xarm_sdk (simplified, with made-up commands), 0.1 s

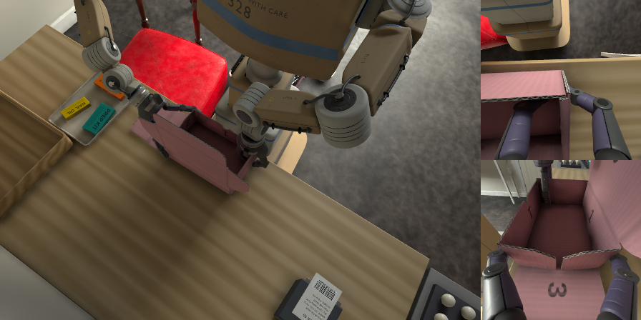R 350 -104 41, 5 86 -50, 100 -6 0, 126, tips 0 -87 138, 0 82 141. L 318 114 20, 0 7 -100, 6 100 7, 3, tips 0 11 143, 0 -8 143. Base. Camera 698 216 945, -37 -13 -92, -48 88 6
right.set_servo_cartesian([349.7, -103.6, 41.4, -179.6, -60.0, 86.2])
right.set_gripper_position(850)
right.move_thumb(0.0, -87.2, 138.3)
right.move_index(0.0, 82.2, 141.2)
left.set_servo_cartesian([317.7, 114.4, 20.0, 175.8, -0.1, 176.7])
left.set_gripper_position(18)
left.move_thumb(0.0, 10.9, 143.5)
left.move_index(0.0, -8.4, 142.6)
base.move(0.0, 0.0, 0.0)

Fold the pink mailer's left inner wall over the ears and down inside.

right.set_servo_cartesian([349.4, -103.0, 41.2, -179.6, -60.0, 86.5])
right.move_thumb(0.0, -86.4, 138.9)
right.move_index(0.0, 79.7, 142.7)
left.set_servo_cartesian([317.7, 113.5, 20.2, 175.9, -0.1, 176.7])
left.set_gripper_position(0)
left.move_thumb(0.0, -11.6, 131.3)
left.move_index(0.0, 18.6, 126.4)
base.move(0.0, -0.1, 0.0)
